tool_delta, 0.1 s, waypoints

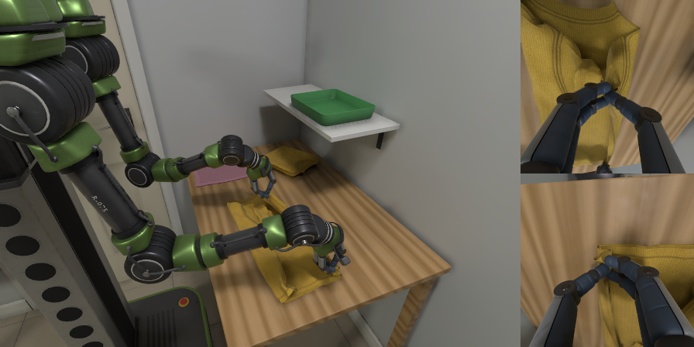R 183 637 527, 20 97 10, -87 23 -43, 0, tips 0 -5 145, 12 5 146, -12 5 146. L 2 587 815, 19 98 9, 88 -21 43, 0, tips 0 5 144, 12 -4 146, -12 -4 146. Base. Camera 1457, -2 52 85, 100 3 0

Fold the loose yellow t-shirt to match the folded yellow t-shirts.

R500508502505500500500t500537470i500469480m500469480 L501467516503499500500t500465473i500530480m500530480
